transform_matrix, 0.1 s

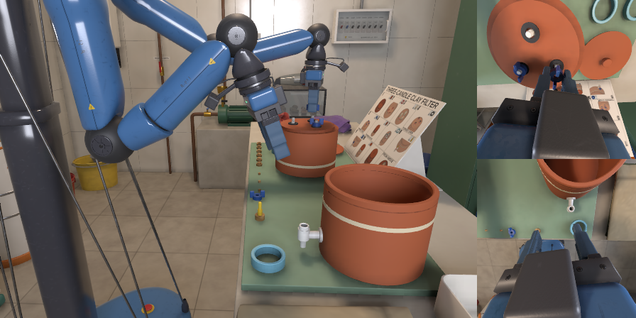R 426 -301 1027, 34 -7 -94, -9 -100 4, 62. L 693 110 1021, 0 0 -100, 51 86 0, 25. Base. Camera 216 -897 1223, 20 92 -33, 98 -22 -1
right matrix: 0.935 -0.090 0.343 0.426 -0.072 -0.995 -0.067 -0.301 0.347 0.038 -0.937 1.027; gripper: 0.062
left matrix: -0.859 0.512 0.000 0.693 0.512 0.859 -0.003 0.110 -0.002 -0.003 -1.000 1.021; gripper: 0.025
base: 0.000 0.000 0.000

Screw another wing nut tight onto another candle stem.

right matrix: 0.935 -0.090 0.343 0.426 -0.072 -0.995 -0.067 -0.301 0.348 0.038 -0.937 1.027
left matrix: -0.859 0.512 0.000 0.693 0.512 0.859 -0.003 0.110 -0.001 -0.003 -1.000 1.015; gripper: 0.019
